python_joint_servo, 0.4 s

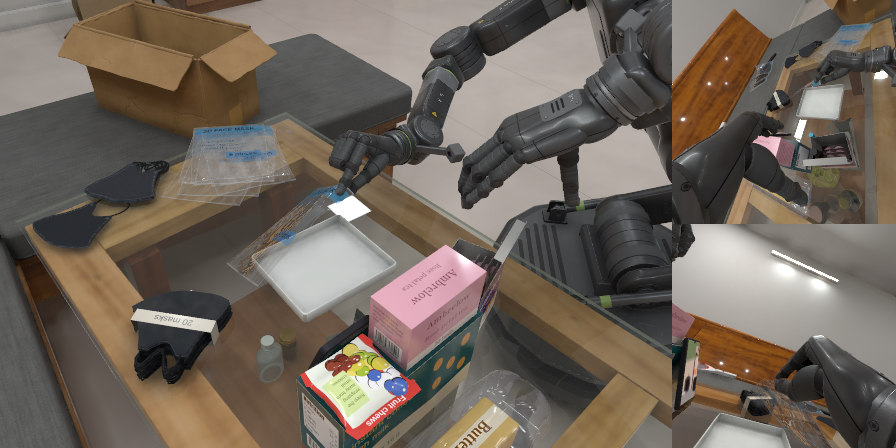R joints 84 -9 -89 70 -68 -32 136, 585 333 148, 41 81 -41, 41 24 88, 0, tips 13 38 125, 17 49 125, 6 45 63, -10 43 56, -22 42 51. L joints -22 61 95 128 94 -98 9, 352 479 279, 0 0 -100, -100 0 0, 96, tips 15 12 123, 21 -106 124, 4 -106 125, -13 -107 122, -28 -104 102. Torso joints 24. Camera 476 1017 664, 13 -75 -65, -99 -17 0
right.servo_j([1.462, -0.154, -1.559, 1.224, -1.184, -0.553, 2.380])
right.gripper.move(0.000)
right.move_thumb(0.013, 0.038, 0.125)
right.move_index(0.017, 0.049, 0.125)
right.move_middle(0.006, 0.045, 0.063)
right.move_ring(-0.010, 0.043, 0.056)
right.move_little(-0.022, 0.042, 0.051)
left.servo_j([-0.381, 1.063, 1.666, 2.233, 1.638, -1.703, 0.156])
left.gripper.move(0.096)
left.move_thumb(0.015, 0.012, 0.123)
left.move_index(0.021, -0.106, 0.124)
left.move_middle(0.004, -0.106, 0.125)
left.move_ring(-0.013, -0.107, 0.122)
left.move_little(-0.028, -0.104, 0.102)
torso.move(0.024)

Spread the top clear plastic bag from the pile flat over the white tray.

right.servo_j([1.349, -0.182, -1.614, 1.178, -1.331, -0.618, 2.448])
right.move_thumb(0.017, 0.053, 0.120)
right.move_index(0.020, 0.036, 0.120)
right.move_middle(0.006, 0.044, 0.063)
right.move_ring(-0.010, 0.043, 0.055)
